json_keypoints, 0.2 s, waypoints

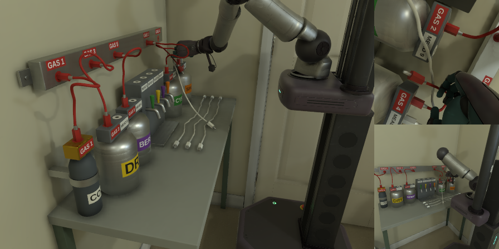R 611 -228 254, 52 -79 -31, 83 56 -2, 10, tips 17 29 106, 17 65 108, 7 44 74, -10 40 66, -22 39 59. Base. Camera 251 1084 508, 22 -88 -41, -97 -24 0
{"arm": {"points": [548.5, -133.0, 291.3, 598.9, -236.6, 254.6, 623.8, -219.9, 254.0], "thumb": [17.5, 29.4, 106.5], "index": [17.4, 65.0, 108.0], "middle": [6.5, 43.8, 74.3], "ring": [-9.7, 40.0, 66.1], "little": [-21.5, 38.7, 59.3]}, "base": [0.0, 0.0, 0.000]}

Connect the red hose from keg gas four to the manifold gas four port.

{"arm": {"points": [512.8, -120.7, 336.4, 575.7, -202.6, 273.4, 595.9, -180.0, 271.6], "thumb": [17.5, 28.5, 106.8], "index": [17.3, 65.3, 108.1], "middle": [6.5, 43.7, 74.7], "ring": [-9.8, 39.9, 66.1], "little": [-20.9, 39.7, 58.8]}, "base": [-0.1, 0.6, 0.000]}
